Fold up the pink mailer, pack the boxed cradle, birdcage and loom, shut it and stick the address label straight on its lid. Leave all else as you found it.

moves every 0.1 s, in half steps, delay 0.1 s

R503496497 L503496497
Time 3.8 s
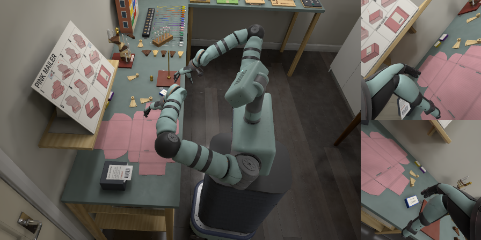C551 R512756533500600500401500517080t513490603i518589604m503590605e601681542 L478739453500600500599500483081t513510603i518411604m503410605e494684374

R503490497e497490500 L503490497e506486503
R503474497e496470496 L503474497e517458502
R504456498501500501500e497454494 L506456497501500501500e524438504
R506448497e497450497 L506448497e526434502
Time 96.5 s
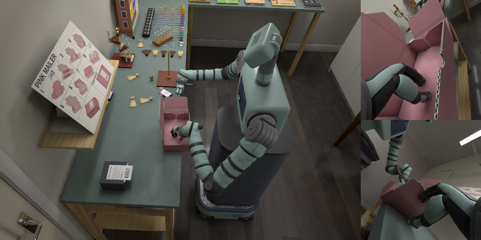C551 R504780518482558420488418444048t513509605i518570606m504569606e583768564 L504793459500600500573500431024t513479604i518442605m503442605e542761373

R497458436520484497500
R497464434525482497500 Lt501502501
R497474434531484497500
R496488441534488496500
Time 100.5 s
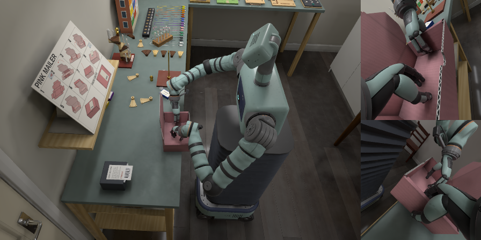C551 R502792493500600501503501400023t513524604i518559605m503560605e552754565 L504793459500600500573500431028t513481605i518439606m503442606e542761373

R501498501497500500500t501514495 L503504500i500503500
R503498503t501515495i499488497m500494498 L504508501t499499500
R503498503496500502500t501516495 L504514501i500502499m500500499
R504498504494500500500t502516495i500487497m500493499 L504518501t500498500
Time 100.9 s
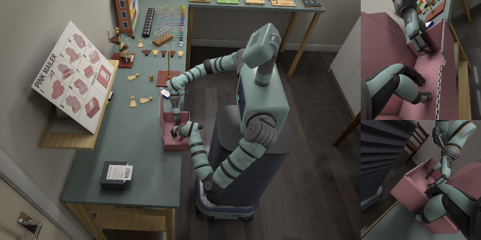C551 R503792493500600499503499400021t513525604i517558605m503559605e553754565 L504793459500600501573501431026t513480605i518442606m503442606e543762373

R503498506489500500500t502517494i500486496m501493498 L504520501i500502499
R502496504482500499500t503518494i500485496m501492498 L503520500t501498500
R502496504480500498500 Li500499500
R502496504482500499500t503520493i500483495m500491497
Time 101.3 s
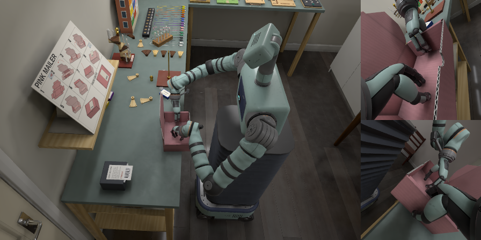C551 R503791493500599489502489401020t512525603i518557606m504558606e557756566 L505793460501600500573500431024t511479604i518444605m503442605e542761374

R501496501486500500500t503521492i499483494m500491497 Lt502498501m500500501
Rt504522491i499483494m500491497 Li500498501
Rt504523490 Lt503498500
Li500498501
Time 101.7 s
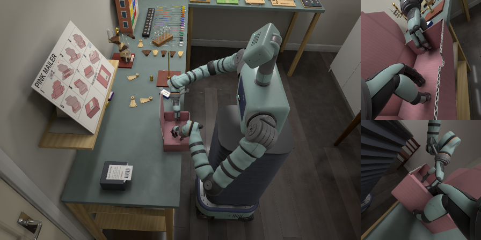C551 R503792494500598481502481402012t512528603i517552605m503553605e559757566 L505793460501600500573499431024t511480605i518443605m503443605e542761374

Rt505524490i500486495m500495498 Lt504497500
Rt505525489i500485494m500494498 Li500497501
Rt505526488 Lt504496500
R501494493t505527487i499487495m500495499 Li500496501
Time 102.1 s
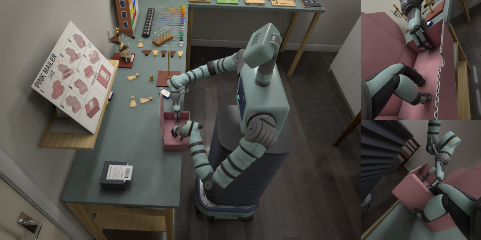C551 R503792495500598481502481402004t512531603i518547603m503549603e559757566 L505793460500600500572500431025t511481604i518444605m503443605e542761373

Rt505527486i499487494 Lt505495500m501498501
L501502499
Ri499486494 L499478499t506495500i501495501
L496450499t503498500m500498500
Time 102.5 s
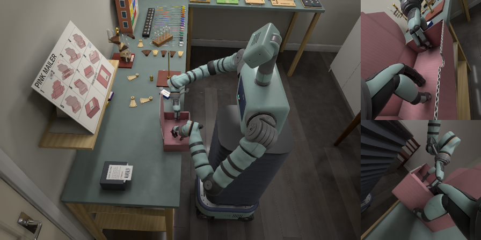C551 R503792494501598481502481402003t513533602i519548604m503549604e558758566 L505793460500600500573500431023t514477605i518442606m504442606e542761373

Rt504525487i497484492m501494497 L496428499t498501500i500500499m500500499
R496496499 L494426500506498500500t497503500i500502499
R482496496500502500500 L492434503513494495500
R470498494500504500500 L486454503522490491500
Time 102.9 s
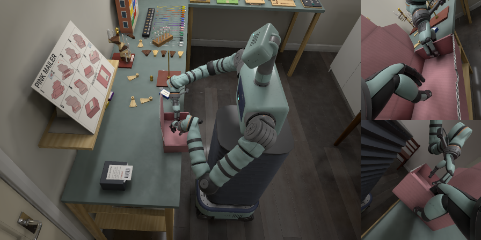C551 R502791494500598481502481402003t513533602i517549604m504550604e557757565 L503779460501600503573502432024t514478605i518441605m504442605e536756373

R464498491500506500500 L484476502528486488500i500501500m499500500
R462496491500506500500 L484490502531484488500t499500500
R463496492501506501500 L486494503532484489500
R467498494501506501500 L487494505531484491500
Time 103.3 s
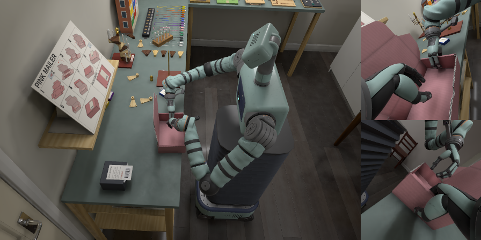C551 R494791492500598480499480402003t512533602i517549604m504550604e553757562 L500774461508597522580507440025t513479605i518442605m503442605e539758372

R472498495 L487494505531484491500
R482498496500504500500 L487494505532484489500
L486494506531486488500
L486494506531486488500
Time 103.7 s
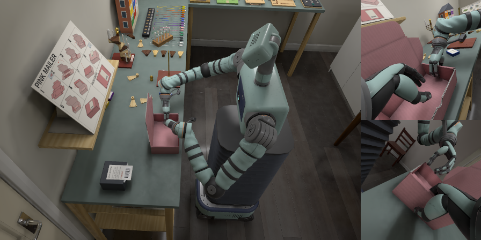C551 R488791491500598481496481402003t512533602i517549604m504550604e548756559 L496772463511588546587513453025t513479605i518442605m503442605e546763371

Rt506524488 L487494505532484489500
L489496506532484489500
L489496506529484489500
L487496505529484489500
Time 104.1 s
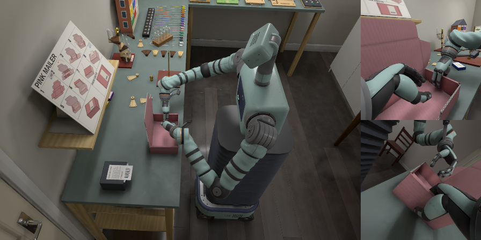C551 R488791491499598481495481402004t513533602i517549604m504550604e548756559 L493771465512573567593515467025t513479605i518442605m503442605e552767373

L489496506532484489500
L487494507532484489500
L487496507531484488500
L489496506528486491500
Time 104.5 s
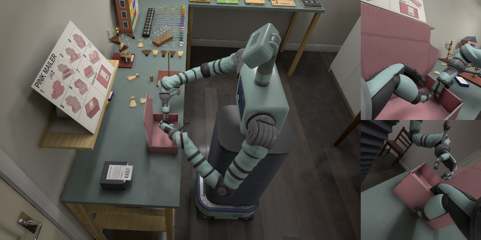C551 R488791491499598481495481402004t513533603i517549604m504550604e548756559 L490770467509554584598512482025t513479605i518442605m503442605e559772377

L493496504524488492500
L497496503517492494500
L499498501
hold
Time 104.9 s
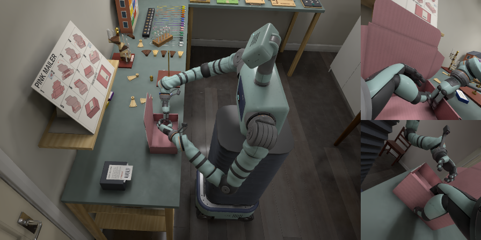C551 R488791491499598481495481402004t513533603i517549604m504550604e548756559 L487769469504538592599508492025t513479605i518442605m503442605e563776381

hold
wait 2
R503496500
R506496500 L503496500
hold
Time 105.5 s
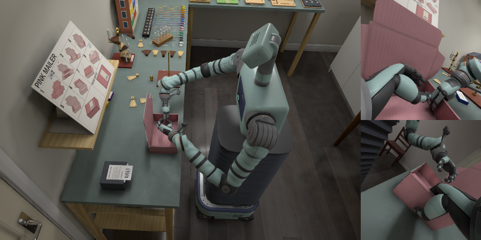C551 R488791491499598481495481402004t513534603i517549604m504550604e549756559 L487769469504538593599508492025t513479605i518442605m503442605e563776381

hold
R501498499503500500500 L505502532499498501500t500502500i500499500m500499500
R501498499507500501500 L508508566497498500500t500507500i500493500m500493500
R501500499511498500500 L509510586496498499500t500513500i500487500m500488500e490508568
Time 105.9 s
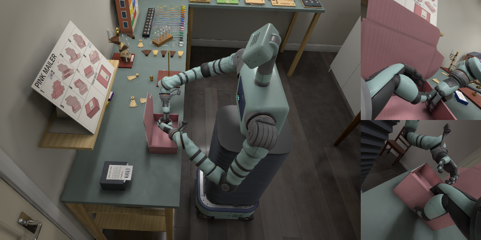C551 R488791491499598483495483402003t513533603i517549604m504550604e549756559 L488770474503538592599508493026t513480605i518442605m503441605e564777384

R501502499514498500500 L509514589494498500500t500516500i500483500m500484500e477500553
R501500499514498500500 L507520556t500518500i500482500m500482500e478494520
L505522518t500517500i500482500m500482500e484494496
R501500499506500500500 L503514500t500514499m500487500e493496490
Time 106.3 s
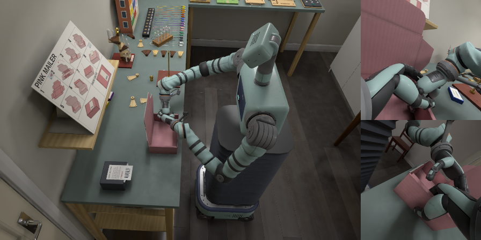C551 R488792491500600492497492400003t513533603i517549604m504550604e546753559 L489775489503541591599508494069t512501605i518419606m503420605e560777394

R501500499503500500500 L501504499e496498496
Le496498499
hold
hold
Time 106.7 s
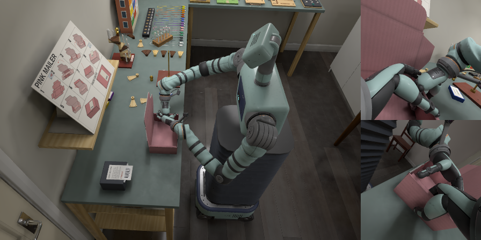C551 R488792491500600493497493400003t513533603i517549604m504550604e545753559 L489776489503541591599508494081t512508604i518413605m503413605e559777394

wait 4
Rt505519491i500486495m499496499 L501502496
Rt505516493i500489496m499498500 L501510493
Rt504513494i500491497m499499500 L501514493
Rt504511495i500491497m500499500 L501518493
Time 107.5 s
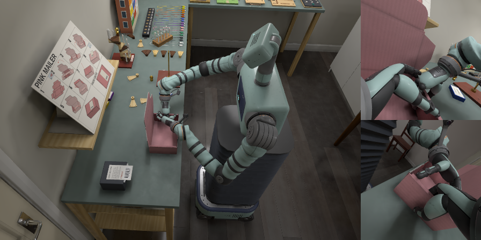C551 R488792491500600493497493400004t514533603i517550605m503550605e545753559 L489778488502540592599508494081t513509604i518413605m506412605e560777393

Rt503510496i500492497m500499500 L500520492m498500500
Rt503509497i500493498m500499500 L500520492m495500500
Li499500500m492501500
Rt503508497i500494498 L498514496t497500500m490501501
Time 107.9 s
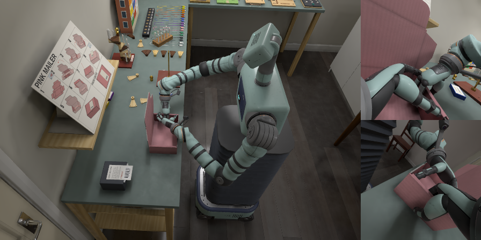C551 R488792491500600493497493400005t513533603i518550605m503551605e545753559 L489779487503539592599510493081t515509604i520412605m511411605e559776391

Rt503509497i500492498m500497500 L498512496m489502501
Lt497499500m488502501
Lt498499500m487503500
Lm486503500
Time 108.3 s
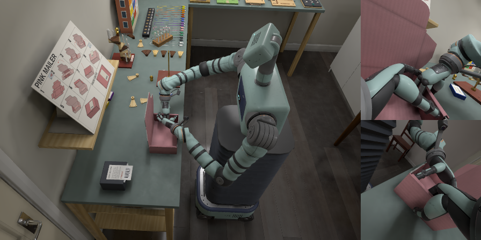C551 R488792491500600493497493400005t513533603i518550605m502551606e545753559 L489779487502539592599511493081t512509604i519413605m511411605e559776391

R500498500m501498499
Lm485504500
Lt501499500
R501498499 Lm484505500
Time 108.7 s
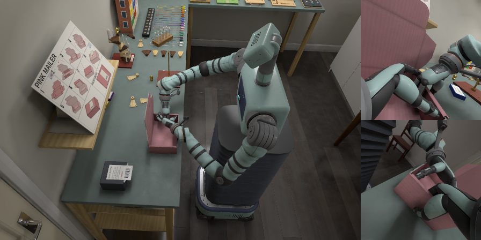C551 R488792491500600493497493400005t514533603i518550606m503551606e545753559 L489779488502539592599511493081t511509603i519412605m509411605e559776391

Rt502507498i499493498 Lt501495502i499502501m487505501
Rt501503499i500497499m500499499 L497500494t502489502i499508501m493509501
Rt500499500i500501500m500501500 L498482493t502485501i499512500m494513500
L499462475497496494500m498512500
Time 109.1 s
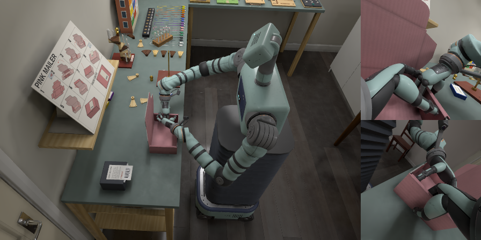C551 R488792491500600493497493400006t514532603i518550606m503551606e545753559 L489778487503540591599509493068t512500605i518420607m502419605e559776391

Rt500499500i500502500m500502500 L502450449494498497500t500499499m501505500
Rt500498500i500502500m500503500 L501460432487498499500t500499499m501505500
Rt500495500i500505500m500505500 L500476425477498500500t500499500i500502500
Rt500492501i500507500m500505500 L497490436469496501500
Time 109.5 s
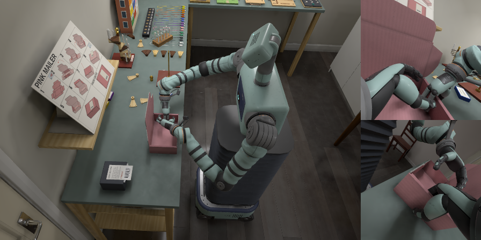C551 R488792491500600493497493400011t514530603i518553606m503554606e545753559 L488771475501547588600508494058t513496604i518425605m503426605e559775384

Rt499493501i499505500 L496498455466496501500m500501500
Rt499495501i499502500 L497504469465496502500
L497508475463496501500
R503490500t500498500 L497510475463496501500
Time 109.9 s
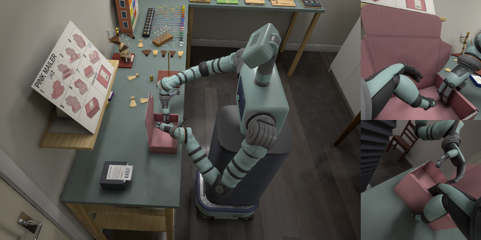C551 R488792491500600493497493400023t513522604i518558606m503558606e545753559 L487773464498571570600507496054t513494605i517427605m504427605e554771378

R504478498 L499512475463496501500
R503466497 L500526477465496499500
R501454499 L500544480467496499500
R501450501 L500556486470498499500
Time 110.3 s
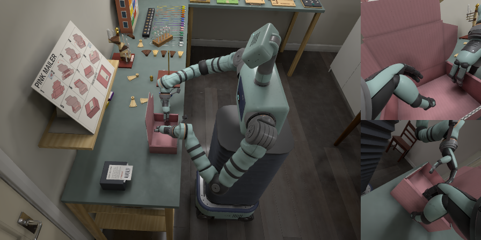C551 R488787491500600493497493400024t513521604i518558606m503558606e544751560 L486778459496586551600507497054t513494605i518427605m504427605e551769378

R503450500 L501562490473500499500e496500507
R501458499 L501556493479500499500e497500506
R501468499 L501544496487498499500e502502504
R501480499 L503532497e504504504
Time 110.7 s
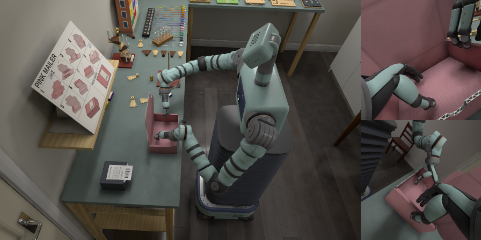C551 R488777491500600493497493400024t513521604i518558606m503558606e542746562 L486792456496594535600505496054t513494605i518427605m504427605e551770379

L504522498
L503522500t499500500
R500500500 Lt497501500
hold
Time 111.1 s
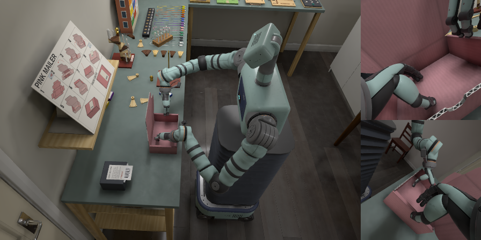C551 R489775491500600493497493400024t513521604i518558606m503558606e541745563 L486793456497594534600505496055t515494604i518427605m505426604e551770379

Lt496501500m498501501
L503520500499500501500t495500500
Lm498501502
R499496499 Lt494500501m498501502
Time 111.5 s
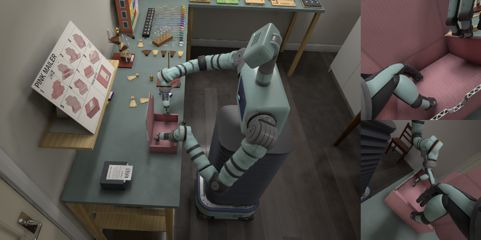C551 R488776491500600493497493400024t513521604i518558606m503558606e541745563 L486793456496594534600505496055t515494604i518427605m504427604e551770379

R497496500
R497498500 Lt493500501m498501502
Lt493500500
Lt492500500
Lm498501501
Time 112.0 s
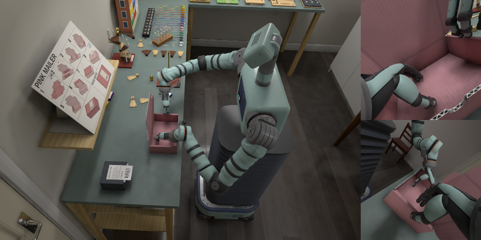C551 R488776491500600493497493400024t513521604i518558606m503558606e541745563 L486793456496594534600506496055t515494605i518427605m504427605e551770379

R499494499t500504500i500494499m500495499 L503522500t492500499
R499482501m500494499 Lt491500499
R499472507499504499500t500504500i500494500m500494500
R496468513493514493500t500504500i500496500m500495500
R495472514490522487500t500504500i500496500m500495500 Lm498500501
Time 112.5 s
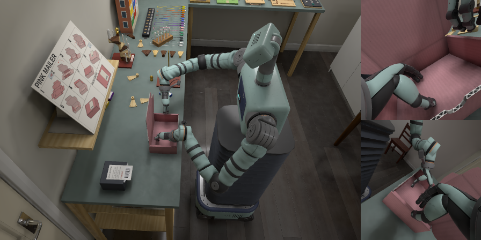C551 R488772492500600493495493400015t513525604i518553605m503553605e541744564 L486793456496594534600506496055t514494605i518427605m503428605e551770380

R493484516488526486500i500495500m500495500 Lt491499499
R492494514487528485500t500504500 Lt490499499
R492496514486530483500t500504500
R492498514484530485500t500504499i500497499m500498499
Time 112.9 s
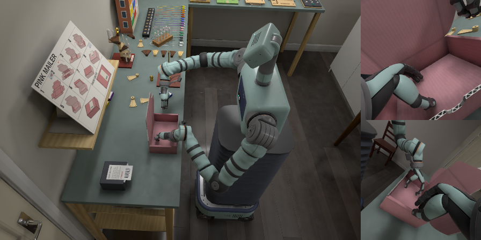C551 R487769496509598481472484405005t513529604i518547605m503547605e545743568 L486793456496594534600506496055t514494604i518427605m503427605e551770380

R490498513486530486500t499500500i500499500m501500500
R492498511487530485500t500502499i500498499m500499499
R493498513487530485500t500507498i500495498m500498499 Lm499501502
R492498514487530485500t501513495i500492496m500496498 Lt490499500
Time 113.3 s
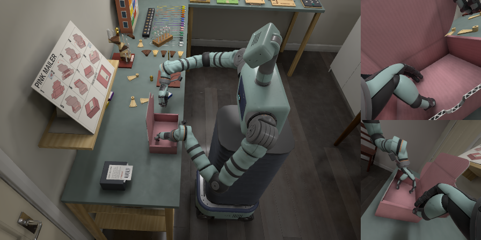C551 R486768498514594469452479415002t513531604i518546605m504546605e549745571 L486793457496594534600506497055t514494604i518427605m503427605e551770380

R493498513486530483500i500494498
R493498513486530483500t501502499i500498499m500499500e526514508 Lt489499499
R493498513487530485500t501497501i499501501m500502501 Lm500501501
R493498513486530486500
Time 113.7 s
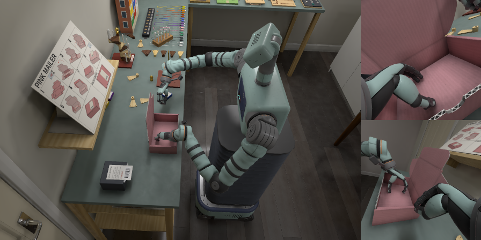C551 R484768502516587454429478433000t513536602i518543604m504543604e555747574 L486793456495594534600506497055t513494605i518427605m503427606e551770380

R493498513486530486500
R493498513487530485500t500498502i500502501m500502501
R493498513487530485500
R493498513487530485500t500499501 Lt488499499
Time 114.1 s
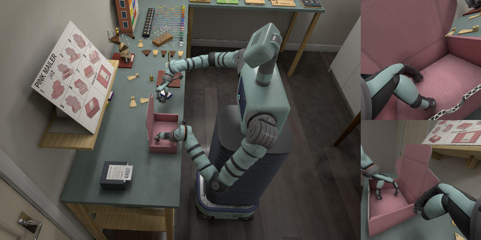C551 R483767505513580441413481454000t513533604i517545605m504546605e560748576 L486793456495594534600506497055t514494604i518427605m503427605e551770380

R493500513486530483500
R495500511486530483500 Lm500501501
R495498511487528485500
R493498513486528486500
